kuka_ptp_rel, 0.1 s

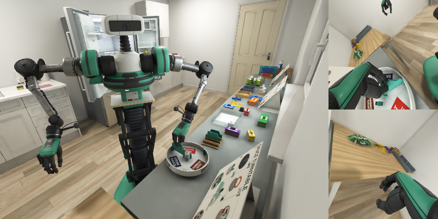R joints 40 99 -87 125 -8 -34 105, 350 -405 136, 18 -3 -98, 97 -17 18, 29, tips 15 25 124, 23 69 125, 7 69 126, -10 40 66, -22 39 60. L joints 24 78 -63 120 75 -27 -26, 324 210 102, 3 -2 -100, -50 86 -3, 0, tips 15 -39 125, 24 -53 126, 6 -54 125, -10 -41 58, -22 -41 52. Torso joints 399. Base. Camera 1007 -52 674, -87 24 -43, 28 96 -4

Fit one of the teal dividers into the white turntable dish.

R: GRIP(29.1)
L: PTP_REL {A1 -0.21, A2 -0.36, A3 -0.17, A4 -0.54, A5 -0.01, A6 0.29, A7 -0.39}
